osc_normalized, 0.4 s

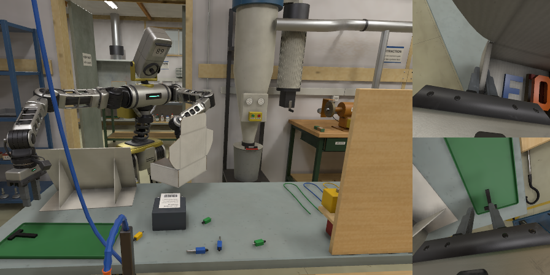R 241 -694 130, 1 1 -100, 50 -86 0, 34. L 472 -84 144, 57 3 -82, 6 -100 0, 9. Base. Camera 1138 -992 550, -54 80 -25, 83 56 2

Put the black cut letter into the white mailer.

[-0.114, -0.205, -0.360, 0.004, 0.003, 0.011, 0.38, 0.000, 0.000, 0.000, 0.000, 0.000, 0.000, 1.00, 0.000, 0.000, 0.000]
